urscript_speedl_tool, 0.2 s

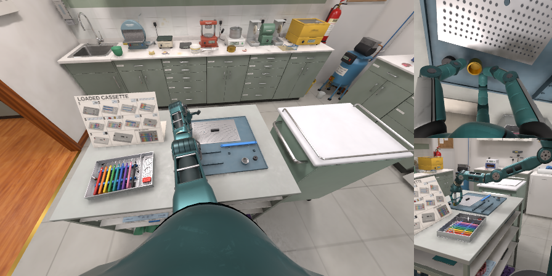R -133 657 595, 0 100 0, -14 0 -99, 25, tips 0 -44 153, 8 4 153, -8 5 153. Base. Camera 693, 0 78 63, 100 0 0

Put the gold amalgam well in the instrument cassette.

speedl(in_tool([0.003, -0.007, 0.023, 0.00, 0.00, 0.00]), a=5)
rq_move(214)
set_thumb([0.000, 0.000, 0.000])
set_index([0.000, 0.000, 0.000])
set_middle([0.000, 0.000, 0.000])
set_base([0.000, 0.000, 0.00])
